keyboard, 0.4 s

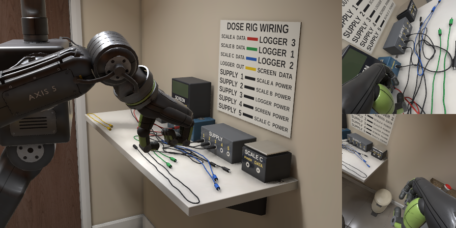R -10 242 665, -5 97 23, 88 -6 46, 10, tips 18 29 106, 17 65 108, 6 43 74, -10 40 66, -21 39 60. L -62 402 1526, 2 100 9, -95 -1 31, 9, tips 18 -30 106, 17 -65 108, 6 -43 74, -10 -40 66, -22 -39 60. Base. Camera 504, 0 25 97, 100 -1 0

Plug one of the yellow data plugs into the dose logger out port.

R> a1 L> a90 r20 w83 k4 q20 l1 x1
